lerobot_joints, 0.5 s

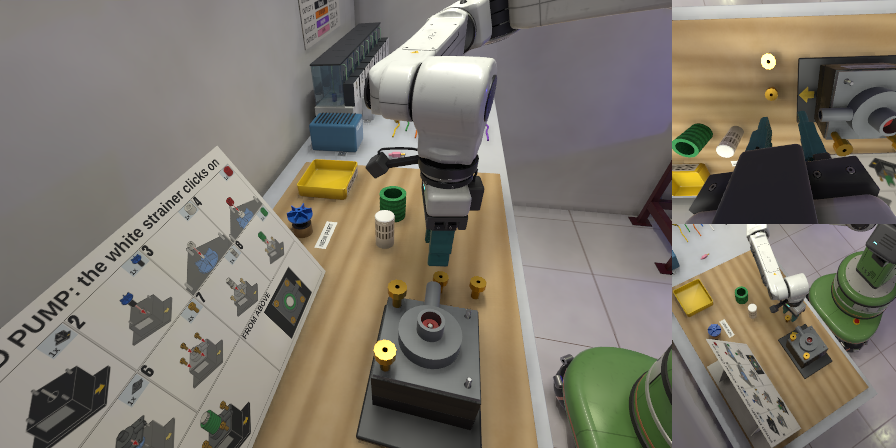R joints 51 79 -102 122 -106 86 68, 656 62 138, 0 0 -100, -9 100 0, 39. Torso joints 452. Base. Camera 691 446 494, 23 -74 -63, -97 -21 -10
{"j1.pos": 51.1, "j2.pos": 79.1, "j3.pos": -101.9, "j4.pos": 122.4, "j5.pos": -105.6, "j6.pos": 86.0, "j7.pos": 67.9, "grip.pos": 42, "t1.pos": 451.8, "forward.pos": 0.0, "left.pos": 0.0, "turn_left.pos": 0.0}

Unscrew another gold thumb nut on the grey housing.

{"j1.pos": 38.4, "j2.pos": 76.2, "j3.pos": -90.4, "j4.pos": 113.4, "j5.pos": -102.8, "j6.pos": 95.2, "j7.pos": 126.3, "grip.pos": 42, "t1.pos": 451.8, "forward.pos": 0.0, "left.pos": 0.0, "turn_left.pos": 0.0}
